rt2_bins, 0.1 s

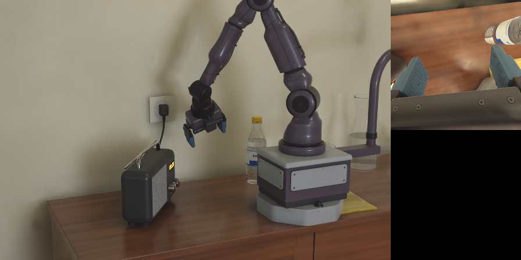R 236 188 188, 49 -30 -82, -2 -94 33, 94. Camera -1498 932 671, 90 -37 -24, -38 -92 -1

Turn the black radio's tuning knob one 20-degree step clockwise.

0 128 128 128 128 128 128 0
